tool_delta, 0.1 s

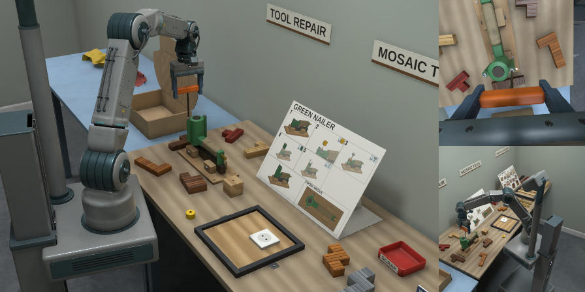R -112 710 1713, 0 100 -1, -90 0 -43, 83. Base. Camera 980, 0 48 88, 100 0 0

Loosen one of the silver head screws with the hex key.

R500500502500500531490
